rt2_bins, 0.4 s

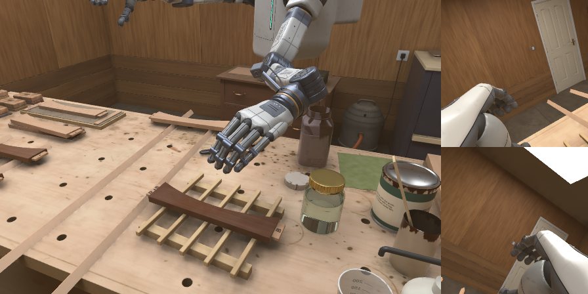R 616 148 425, 47 58 -67, 54 42 73, 54, tips 15 12 124, 21 81 125, 4 81 126, -12 82 122, -27 84 109. L 500 578 209, 60 -2 -80, -68 -54 -49, 59, tips 15 -10 124, 21 -84 126, 4 -84 125, -13 -84 122, -27 -86 109. Camera 698 1025 491, -34 -81 -47, -92 39 0

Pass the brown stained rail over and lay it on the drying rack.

1 128 128 128 128 128 128 110 128 128 128 128 128 128 128 128 128 128 128 128 128 128 128 128 128 128 128 128 128 99 128 128 128 128 128 128 128 128 128 128 128 128 128 128 128
